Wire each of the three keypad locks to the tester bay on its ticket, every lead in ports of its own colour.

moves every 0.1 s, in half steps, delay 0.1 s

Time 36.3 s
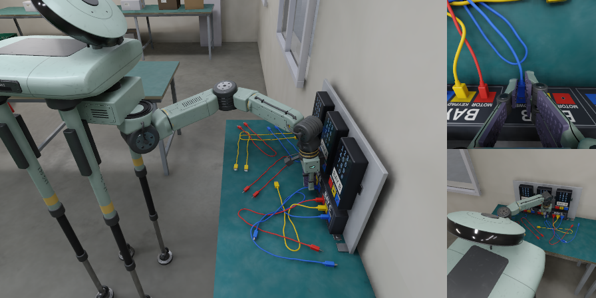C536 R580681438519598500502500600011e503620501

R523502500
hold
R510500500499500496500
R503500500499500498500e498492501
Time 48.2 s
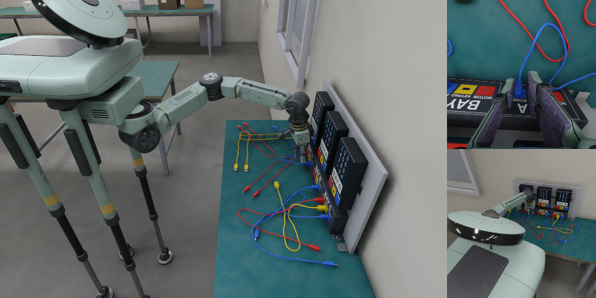C536 R576673475521598503484500599021e485614521

R426464585500420503500e434456539
R424482602500418503500e427464542
R422496606500422503500
R423506610501426502500e426498545
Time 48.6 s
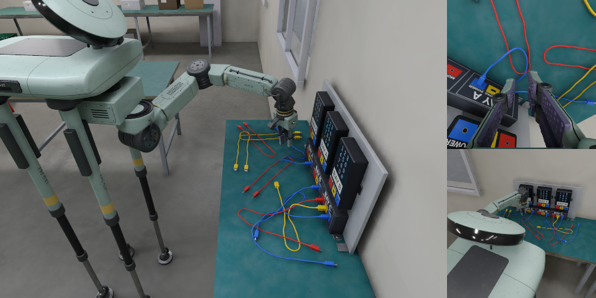C536 R561666493516598514434500575021e471606530

R425512611501430502500e429520545
R427518612500430500500
R428520611498434501500
R429522613501434502500
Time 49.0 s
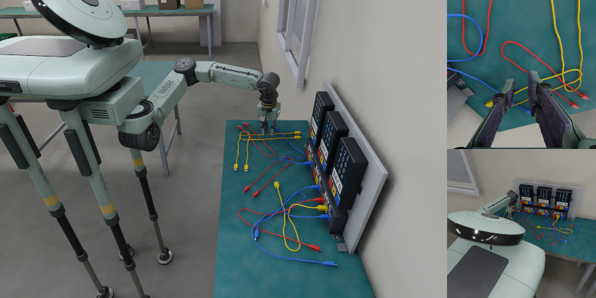C536 R546669515508598519406501534021e456610538

R430526610501434502500e438502521
R430530610501430502500e440500517
R432530606500430500500e446506515
R439530598500432500500e457512512
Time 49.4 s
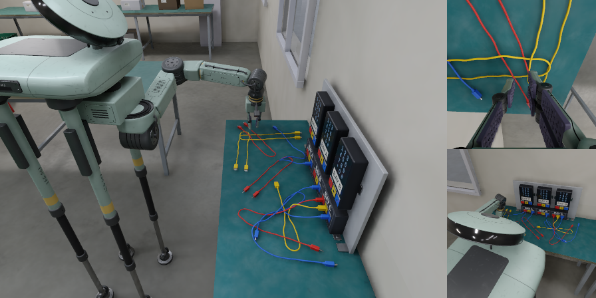C536 R531674538497598520401500486021e443611542

R450528580501440502500e472512509
R467524552501460502500
R482518529501480502500
R492512513
